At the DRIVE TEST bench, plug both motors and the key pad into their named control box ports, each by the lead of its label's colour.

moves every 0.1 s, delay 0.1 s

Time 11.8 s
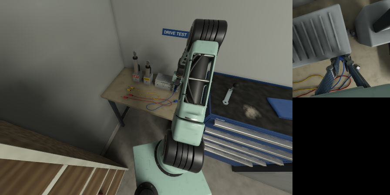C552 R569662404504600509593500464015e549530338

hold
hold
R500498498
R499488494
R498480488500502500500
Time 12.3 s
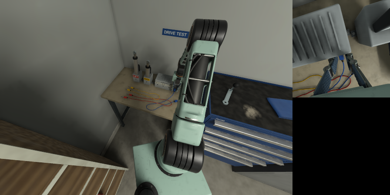C552 R569661404504600509593500464028e549528336

R499481480501513500500
R500487475501524499500
R501494475501531499500
R501499477501535499500
R502502477500537499500
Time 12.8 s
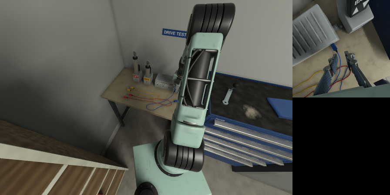C552 R569653394507599509578500437028e543520330

R502503478500535498500
R502505478500529498500
R502505480500521499500
R501502489500510499500
R500500497
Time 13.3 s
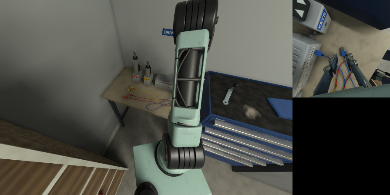C552 R570655381513599505530500405028e533518329

hold
hold
R499510499500499500500
R498521498500498500500
R498527498499497501500
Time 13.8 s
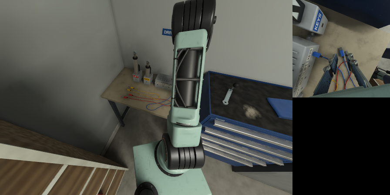C552 R569657381514599504529500404028e532519330

R498527499500497501500
R499523500500498500500
R499516500
R499508500
hold
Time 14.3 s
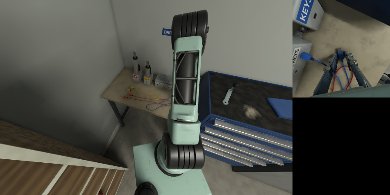C552 R568670380513599504532499405028e535526337

hold
R501501500500500500472
hold
hold
hold
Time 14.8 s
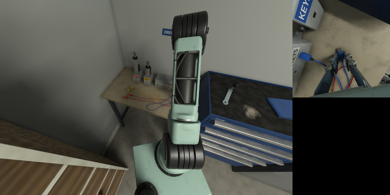C552 R569670380513599504532500405016e535526337

hold
hold
hold
hold
R501487500500499500500
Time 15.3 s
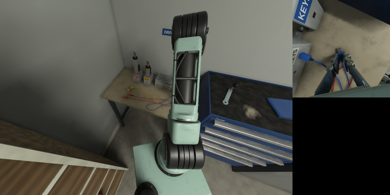C552 R569670380513599504532500405015e535526337

R503475499500496500500
R507472498500483500500
R513476497500470501500
R519483496500465501500
R523491495500463501500
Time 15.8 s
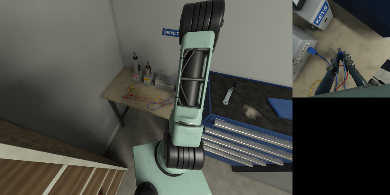C552 R572660379512599508555500416015e540519329

R525500499500463501500
R526505504500466500500
R523510509500478500500
R517512511500491500500
R509508508
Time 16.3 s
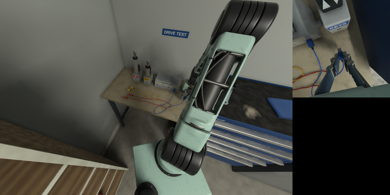C552 R586660381505599512593500464015e561521325

R503503503
R500500500501500500500
hold
hold
R508499510
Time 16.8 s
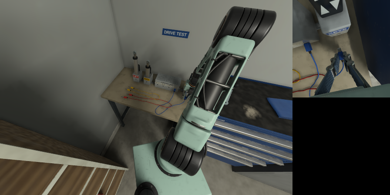C552 R588662382505599513594500465015e562522325

R516499519
R516500520
R511500517
R507499513
R504500509
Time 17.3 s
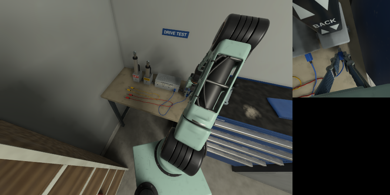C552 R594661390504599513593500465015e565526328

R503500507
R502500506
hold
hold
R501500502
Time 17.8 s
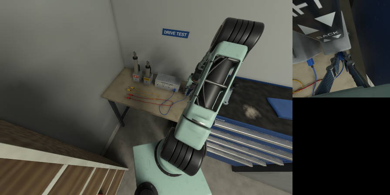C552 R595661393504599513593500464015e566528330

hold
R501500503
R503500509
R505500515
R507500519
R508500521
R506500518
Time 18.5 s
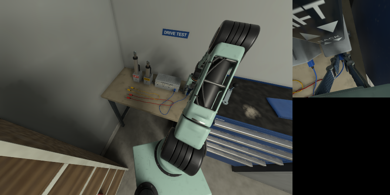C552 R596661395504599511593500464015e566530332

R506500517504500498500
R504500512
R502500506
R500499502
R499499499
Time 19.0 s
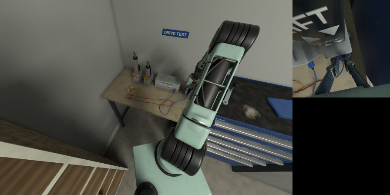C552 R596661395504599511594500465015e566530332

R499499499
hold
hold
R499499499500500500513
hold
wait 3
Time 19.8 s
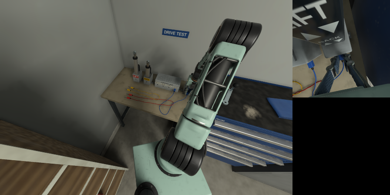C552 R595662394505599513594500465015e565529330

hold
hold
hold
R499494498
R496482495
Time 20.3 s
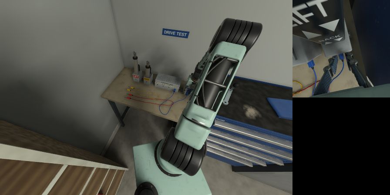C552 R595661394505599513594500465028e565528330

R484476489500498500500
R468478483500495500500
R455487484499489500500
R447496490499483500500
R443501499499479501500
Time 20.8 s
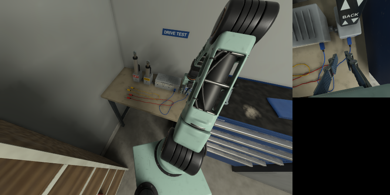C552 R576651387503599514598499480028e556517322

R444502508499478501500
R446502515499477500500
R445503518499477500500
R445502520499477500500
R447502519499477501500e491510514
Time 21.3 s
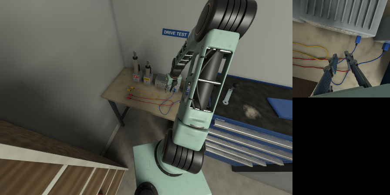C552 R545653395498599512597499524028e547518327

R446502519499477501500e492512515
R448502519500477500500
R447502519500477500500
R446502519500477500500
R446503519500477500500
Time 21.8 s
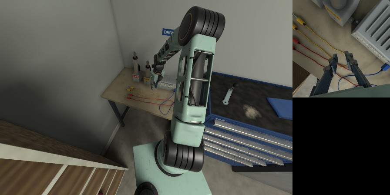C552 R515654405494599508577500563028e539526336

R446502519500477500500
R447502519500477500500
R447502519500478500500
R446502519500479501500
R447502519500482500500
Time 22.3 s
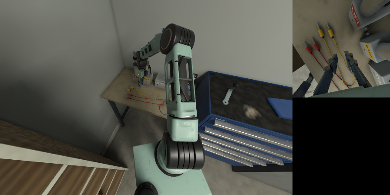C552 R488655415492600504547500588028e530536345

R454502517501488500500
R464502512501494500500
R478501508501497501500
R491500504
hold
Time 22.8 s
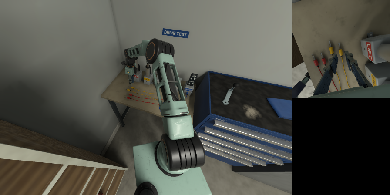C552 R469656421491600503532500595028e517549351

hold
hold
R501510498500503500500
R501520497500504500500
R500527497500505500500
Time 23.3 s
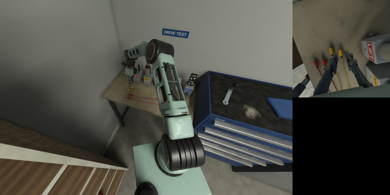C552 R469658421491600503534500594028e517550351

R501527497500504500500
R501523498500502500500
R500516499500501500500
R500508500
hold
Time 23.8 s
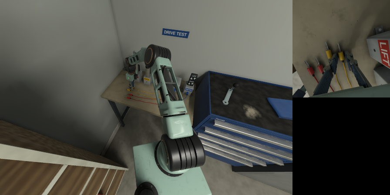C552 R469670420491600504539500592028e516555353

hold
R501501500500500500472
hold
hold
hold
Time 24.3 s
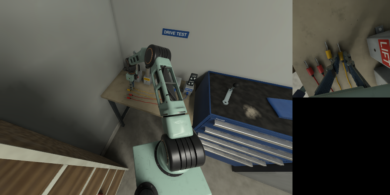C552 R469670420491599504539500592015e516556353

hold
hold
hold
hold
R500488500
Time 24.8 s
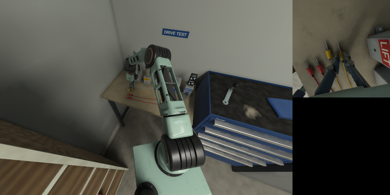C552 R469670420491599504539500592014e516556353

R503475499500503500500
R511467496500513500500
R520467493500523500500
R529475489500530499500
R535486485499534499500
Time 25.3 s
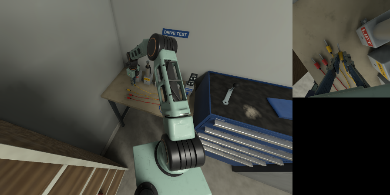C552 R478655417493599507565499576014e519540346

R537495483499536500500
R537498481500536500500
R537501480500536499500
R536503480499535499500
R536505481499536500500
